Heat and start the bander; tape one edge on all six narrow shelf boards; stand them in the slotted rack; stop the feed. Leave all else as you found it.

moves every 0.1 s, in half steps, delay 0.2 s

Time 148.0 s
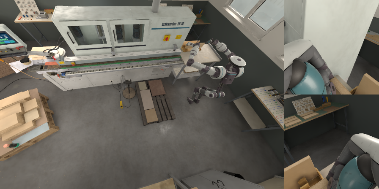C563 R891829770446575538559502581000t530554600i526559654m509554593e992817662 L781828745506571570598509482000t530445600i523425657m509445593e761821601

R446494585e396482517 L519490603e566492577
R447494570e405482512 L523492589e559490565
R452492552503496503500 L528490571i509544481e552494555
R457496523 L533492542e532496534
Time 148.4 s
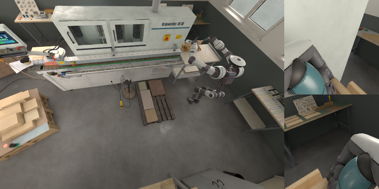C563 R887829791446575537559503581000t530554600i526559653m509554593e975814666 L777829766506571570598509482000t530445600i523425657m509445593e773819615

R460492501i507469483 Le516500516
L539490508
hold
hold
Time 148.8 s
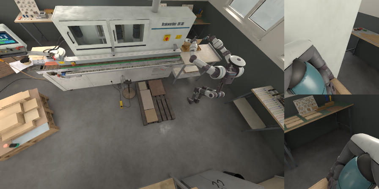C563 R886830798446575538559502581000t530554600i526559653m509554593e970813666 L776829772506571570598509482000t530445600i523426657m509445593e776818618

Ri506469483
R461498490
R460502488 L539496508
R460508488i506470483 L538502506
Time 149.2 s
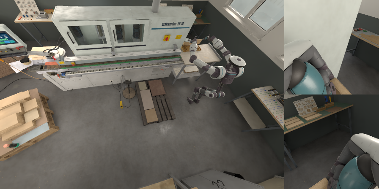C563 R886830798446575538559502580000t530554600i526559653m509554593e970813666 L776829772506571570598510482000t530445600i523426657m509445593e776819618

R460516488 L539510508
R460520488 L539516508i509543481
R460522488 L539518510
R460516488i506470483 L539514510i509544480
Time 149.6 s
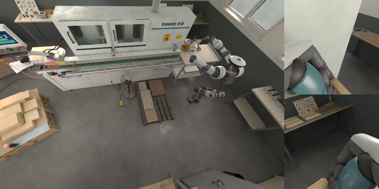C563 R886832798446575538559502580000t530554600i526558653m509554593e971815666 L776831772506571570598510482000t530445600i524426657m509445593e776820618

R460506488
L540496508
hold
Ri506470484
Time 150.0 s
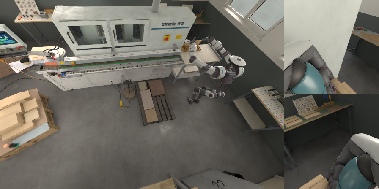C563 R886836798446575538559502581000t530554600i526558653m509554593e971816666 L776834772506571570598510482000t530445600i524426657m509445593e776821618

R460496488
R461500490i506470484 L540504512
R462504494 L540518514
R462508494 L539528515
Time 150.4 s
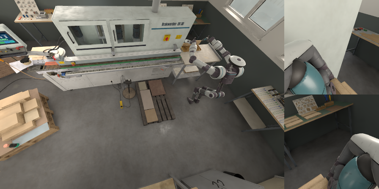C563 R886836798446575538559502581000t530554600i526559653m509554593e971817666 L776834772506571571598510482000t530445600i524426657m509445593e776822618

R460512492i506471485 L536528513e509510508
R454514490i506472485 L533520510e506506506
R448512488 L526510508e503504503
R449516487 L528502508
